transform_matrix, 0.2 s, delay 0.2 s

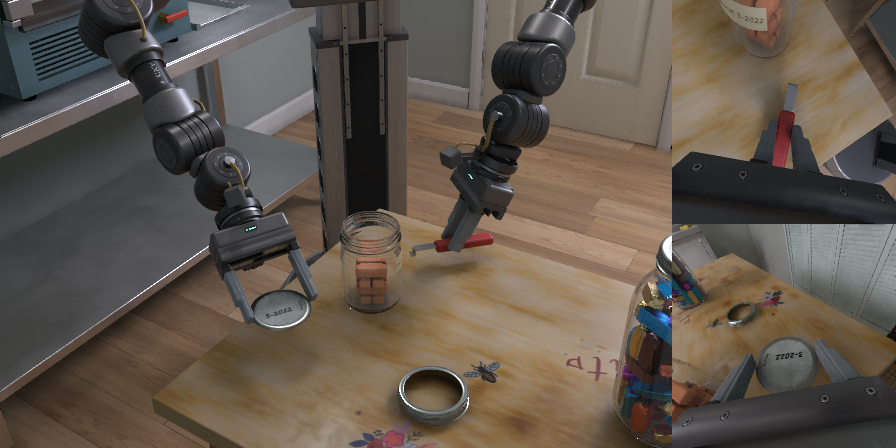R 745 -291 70, 81 27 -52, 31 -95 -1, 83. L 610 -2 42, 2 -43 -90, -100 -4 0, 21. Camera 1579 -338 705, -84 13 -53, 18 98 -4
right matrix: 0.495 0.306 0.813 0.745 0.153 -0.952 0.266 -0.291 0.855 -0.007 -0.518 0.070; gripper: 0.083
left matrix: 0.032 -0.999 0.019 0.610 -0.902 -0.038 -0.430 -0.002 0.430 -0.004 -0.903 0.042; gripper: 0.021

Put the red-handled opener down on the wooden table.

right matrix: 0.491 0.298 0.819 0.746 0.151 -0.955 0.257 -0.293 0.858 -0.003 -0.514 0.020; gripper: 0.078
left matrix: 0.032 -0.999 0.019 0.610 -0.902 -0.037 -0.430 -0.002 0.431 -0.003 -0.902 0.042; gripper: 0.000
